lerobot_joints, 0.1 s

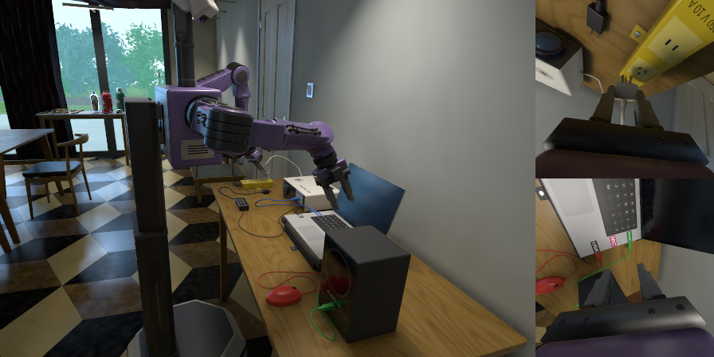R joints 73 104 98 132 40 81 -71, 413 -454 234, 38 -23 -90, 91 -8 40, 45. L joints 122 3 -16 116 -48 45 33, 509 327 102, 61 -10 -79, -16 96 -24, 35. Torso joints 826. Base. Camera -166 -1139 585, 41 86 -31, 91 -42 3
{"right_j1.pos": 73.1, "right_j2.pos": 104.4, "right_j3.pos": 97.6, "right_j4.pos": 131.9, "right_j5.pos": 40.1, "right_j6.pos": 80.9, "right_j7.pos": -71.1, "right_grip.pos": 48, "left_j1.pos": 121.5, "left_j2.pos": 2.8, "left_j3.pos": -16.0, "left_j4.pos": 116.2, "left_j5.pos": -48.4, "left_j6.pos": 44.8, "left_j7.pos": 33.5, "left_grip.pos": 37, "t1.pos": 826.3, "forward.pos": 0.0, "left.pos": 0.0, "turn_left.pos": 0.0}

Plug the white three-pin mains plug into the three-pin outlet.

{"right_j1.pos": 72.8, "right_j2.pos": 104.3, "right_j3.pos": 97.7, "right_j4.pos": 131.7, "right_j5.pos": 40.2, "right_j6.pos": 80.7, "right_j7.pos": -71.0, "right_grip.pos": 48, "left_j1.pos": 111.9, "left_j2.pos": -3.8, "left_j3.pos": -21.3, "left_j4.pos": 118.3, "left_j5.pos": -45.6, "left_j6.pos": 72.5, "left_j7.pos": 4.7, "left_grip.pos": 26, "t1.pos": 826.9, "forward.pos": 0.0, "left.pos": 0.0, "turn_left.pos": 0.0}
